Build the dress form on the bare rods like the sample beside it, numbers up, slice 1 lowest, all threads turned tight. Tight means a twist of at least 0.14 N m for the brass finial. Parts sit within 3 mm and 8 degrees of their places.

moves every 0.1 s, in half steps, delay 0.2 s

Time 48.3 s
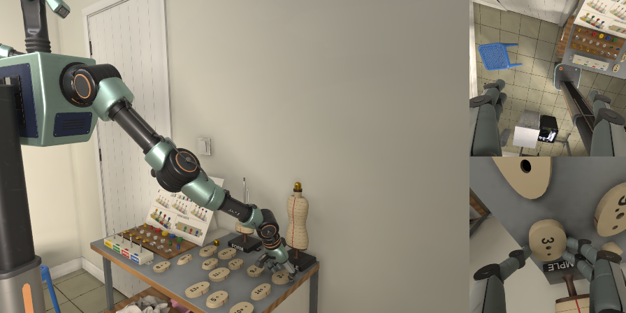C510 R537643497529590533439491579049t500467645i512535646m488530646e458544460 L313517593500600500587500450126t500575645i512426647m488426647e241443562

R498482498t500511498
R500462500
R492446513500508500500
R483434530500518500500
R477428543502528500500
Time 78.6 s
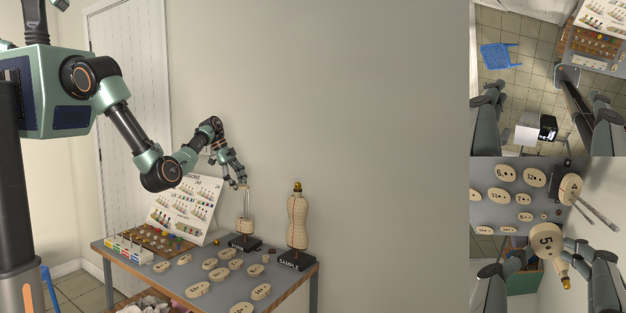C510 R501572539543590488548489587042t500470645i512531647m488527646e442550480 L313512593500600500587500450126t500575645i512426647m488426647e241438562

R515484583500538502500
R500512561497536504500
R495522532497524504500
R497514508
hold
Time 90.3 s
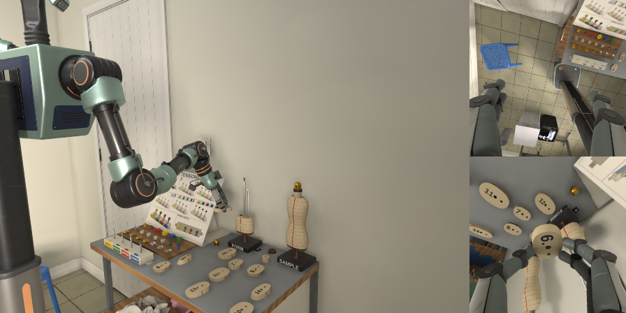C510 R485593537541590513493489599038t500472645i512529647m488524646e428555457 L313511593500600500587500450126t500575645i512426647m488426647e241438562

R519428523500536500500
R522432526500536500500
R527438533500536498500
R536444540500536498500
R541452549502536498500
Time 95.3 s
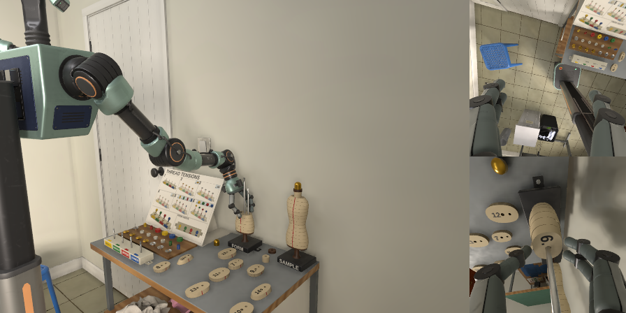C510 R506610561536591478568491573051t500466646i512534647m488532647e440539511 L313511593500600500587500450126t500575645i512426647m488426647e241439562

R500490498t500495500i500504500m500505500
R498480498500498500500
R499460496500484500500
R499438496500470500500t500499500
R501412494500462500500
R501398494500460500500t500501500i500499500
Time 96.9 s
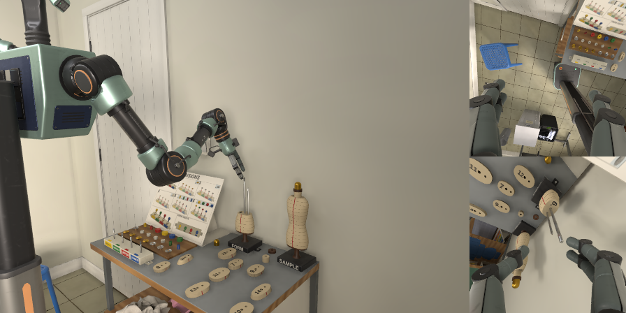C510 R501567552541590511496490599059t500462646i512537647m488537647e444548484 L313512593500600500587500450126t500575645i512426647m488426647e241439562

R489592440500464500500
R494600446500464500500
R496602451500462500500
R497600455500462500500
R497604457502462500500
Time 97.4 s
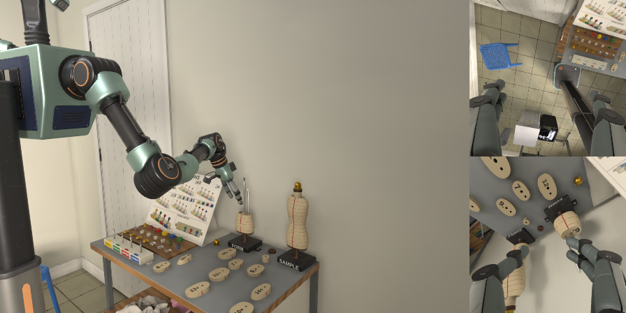C510 R497589536536590524463490593059t500462646i512537647m488537647e446546451 L313511593500600500587500450126t500575645i512426647m488426647e241438562

R498602459502462500500
R498604459500464500500
R498600461500468500500
R498598463502472500500
R497588467502478500500
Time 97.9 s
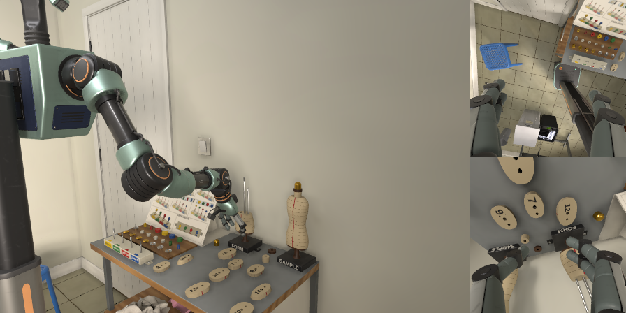C510 R497617525526590534435490575059t500462646i512537647m488537647e443544439 L313511593500600500587500450126t500575645i512426647m488426647e241438562

R497550481500488498500
R497518491
hold
hold
R498518498
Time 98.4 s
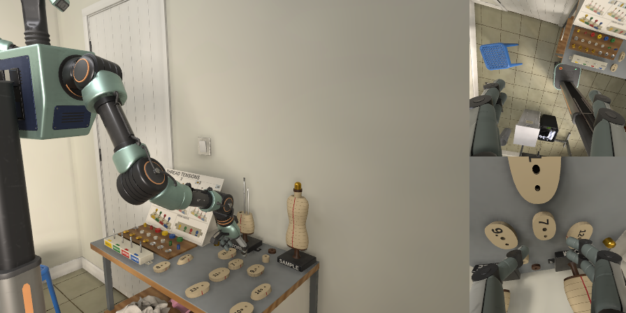C510 R496632520521590538425490566059t500462646i512537647m488537647e439546441 L313511593500600500587500450126t500575645i512426647m488426647e241438562

R498540498500500502500
R498548500
R500540500t500504500i500495500m500496500
R498528498t500512500i500488500m500488500
R498516498t500512500i500488500m500488500
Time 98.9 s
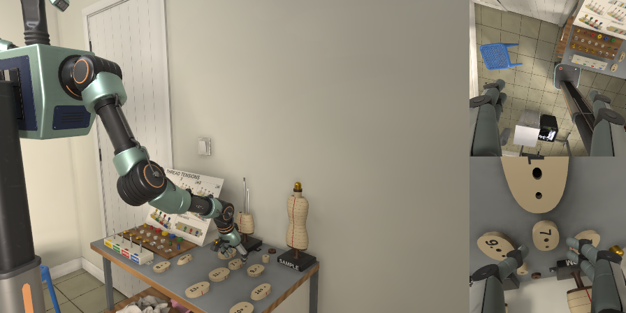C510 R496640520520590538425489566058t500462646i512537647m488537647e437549445 L313511593500600500587500450126t500575645i512426647m488426647e241438562

R498506498t500503499i500497499m500498499
Rt500505498i500495498m500497499
Rt500509497i500492497m500495498
R500500498t500511498i500491498m500493499
Ri500490498m500494499
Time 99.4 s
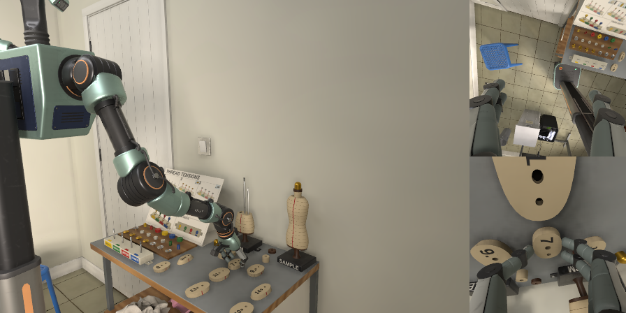C510 R496643520521590538425489566041t500471645i512529647m488528646e437550448 L313511593500600500587500450126t500575645i512426647m488426647e241438562

Rt500510498i500488498
R498496498m500495499
R498482498t500506499i500491499m500498500
R500464500i500491498
R500450502502510500500
R499440506502518500500
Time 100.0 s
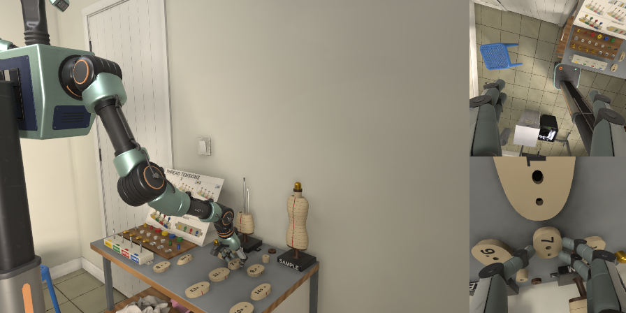C510 R496642520520590538425489566037t500472645i512529647m488524646e437550447 L313512593500600500587500450126t500575645i512426647m488426647e241438562

R498430510500526500500
R500424514500532500500
R499420518500536500500
R499416522500538500500
R500410524500540500500
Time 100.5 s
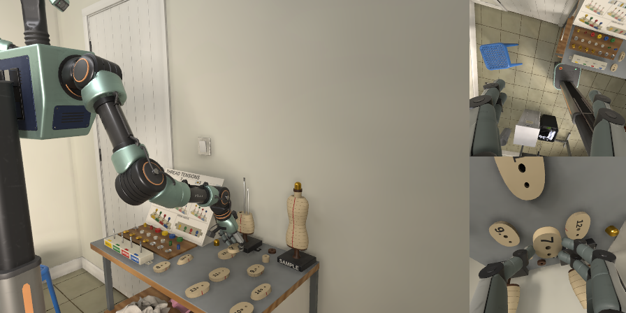C510 R496626522527590534438489578037t500472646i512529647m488524646e438546440 L313511593500600500587500450126t500575645i512426647m488426647e241438562

R500408526502540500500t500508498i500491498m500497499
R501406531502538500500t500509498i500490498
R501406533502538500500t500511497i500489497m500496498
R503406535500540502500
R502408537500540502500t500511497i500488497m500494498
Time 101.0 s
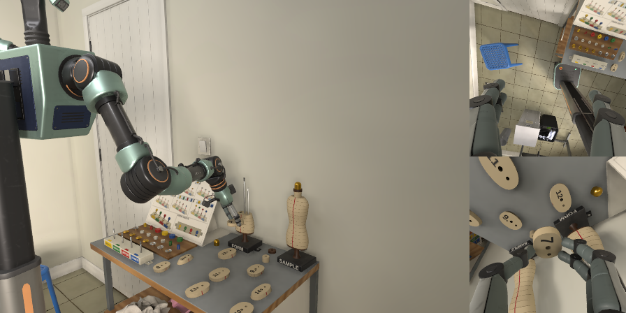C510 R497603529537590523468489594037t500472645i512528647m488524646e442546443 L313511593500600500587500450126t500575645i512426647m488426647e241438562

R504414539500538500500i500488498m500494499
R506414541502536500500
R508420542502536500500
R510432542500536500500t500509498i500489498m500495499
R511440546500538500500t500508498i500490498m500496499
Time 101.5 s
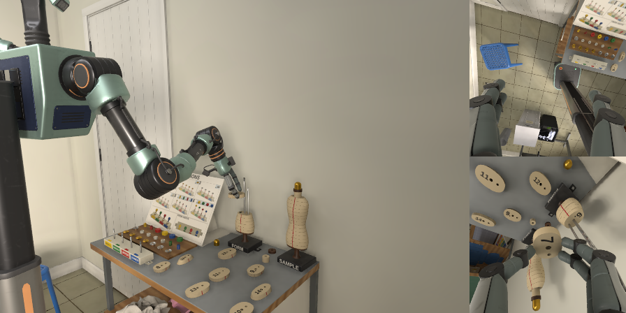C510 R498580539542590510503487599037t500472645i512528647m488524646e443550463 L313511593500600500587500450126t500575645i512426647m488426647e241438562

R513450547500536500500m500497499
R515462547500536500500
R515474545498538500500
R515486543498538500500
R516498541500538500500
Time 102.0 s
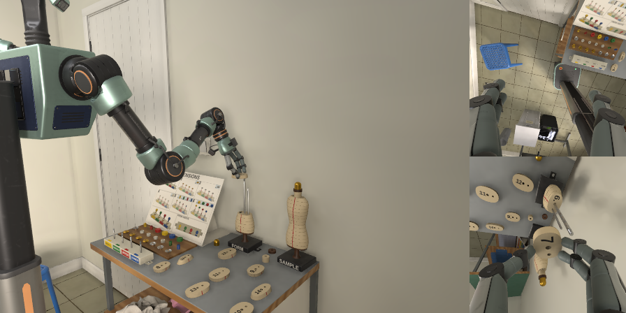C510 R501565551543590496536487593037t500472645i512529647m488524646e442548491 L313512593500600500587500450126t500575645i512426647m488426647e241438562

R515510533500538500500
R515516523500536500500
R509516509500522500500m500496499
R504510501
R500504498
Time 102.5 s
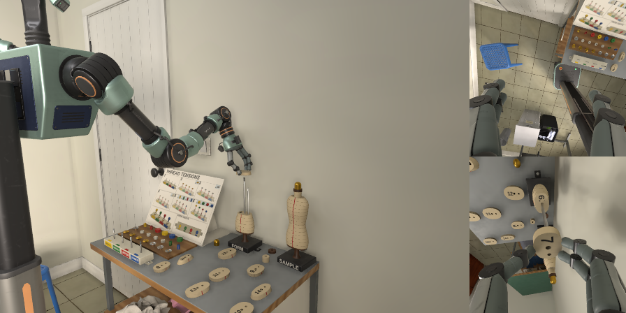C510 R505566561538590480565489575037t500472645i512529647m488524646e442539509 L313512593500600500587500450126t500575645i512426647m488426647e241439562

R499500496
hold
hold
R500502498
R499504496502500502500
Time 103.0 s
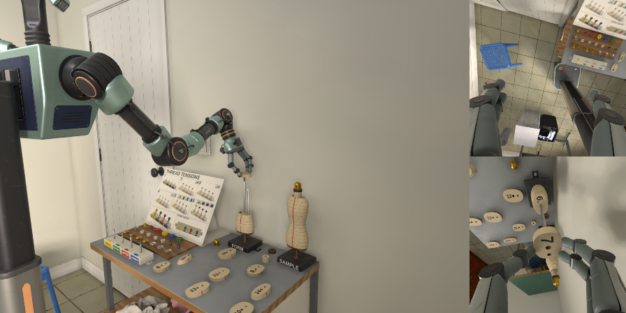C510 R506568561537590479568489572037t500472645i512529647m488524646e442538510 L313511593500600500587500450126t500575645i512426647m488426647e241439562

R499506496
R499506496
R499510496
R498512498
hold
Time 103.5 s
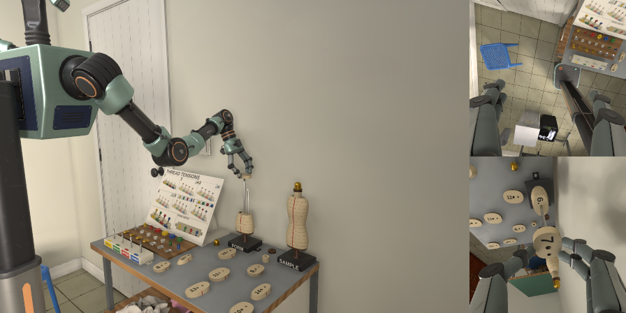C510 R505569561536591480568489572037t500472645i512529647m488524646e442539509 L313511593500600500587500450126t500575645i512426647m488426647e241439562

R500502498
hold
hold
R501516496
R501536496
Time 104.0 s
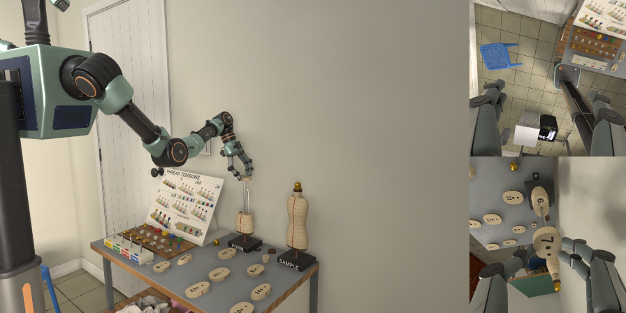C510 R505571561536591480568489572037t500472645i512529647m488524646e442539509 L313511593500600500587500450126t500575645i512426647m488426647e241439562

R499544496
R498538498
R498540498
R498544498
R498558498
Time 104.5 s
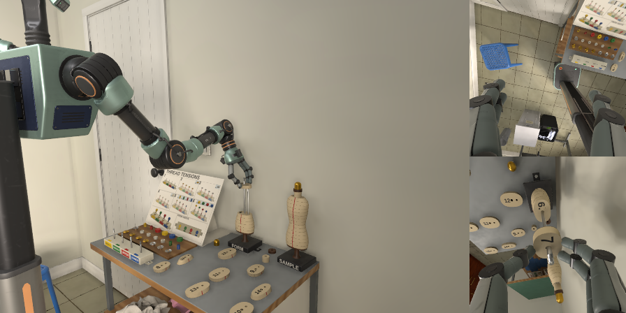C510 R506580561536591480568489572037t500472645i512529647m488524646e441541507 L313511593500600500587500450126t500575645i512426647m488426647e241439562

R498568498
R500574498
R500574498t500509498i500489498m500494498
R500562498t500510498
R498546498i500488497m500493497
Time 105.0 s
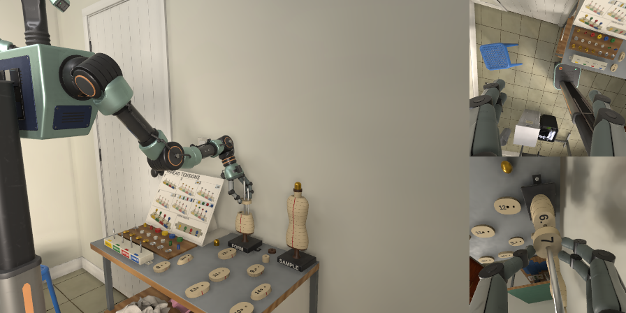C510 R505598561536591479568489572037t500472645i512529647m488524646e439542507 L313511593500600500587500450126t500575645i512426647m488426647e241439562

R498528498
R498514498t500507498i500492498m500496498
R498506498t500502500i500497500m500499500
Rt500499500i500501500m500501500
Rt500498500i500502500m500502501
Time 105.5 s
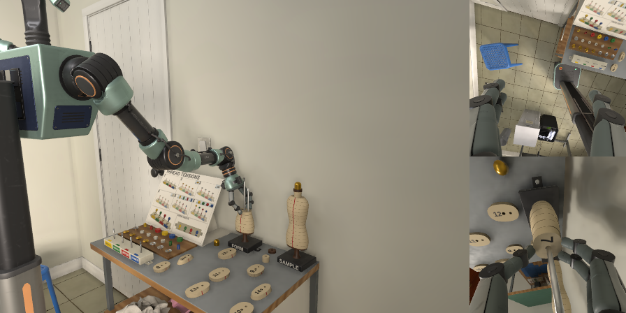C510 R505607561536591480568489572037t500472646i512528647m488524645e439541508 L313511593500600500587500450126t500575645i512426647m488426647e241439562

Rt500497500i500503500m500504501
Rt500496500i500504500m500505501
Rm500506500
R501498496i500501499m500505500
hold
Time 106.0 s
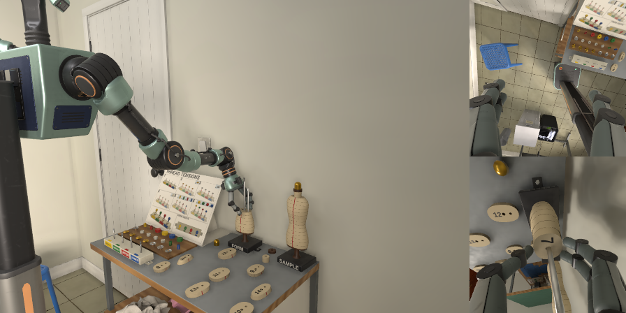C510 R505607561536591480568489572046t500468646i512533647m488528646e439541508 L313512593500600500587500450126t500575645i512426647m488426647e241439562

hold
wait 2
R500490498t500494499i500506500m500507500
R500480498500496500500
R501462496500484500500t500495500
R499444494500470500500i500502500
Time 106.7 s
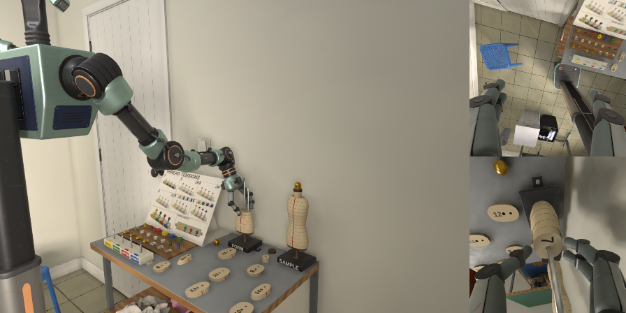C510 R505607561536591480568489572051t500465646i512534646m488533646e439541508 L313511593500600500587500450126t500575645i512426647m488426647e241439562

R501420494500462500500
R501406494500460500500
R501398496500462500500
R501400496500462502500
R503412496500462502500
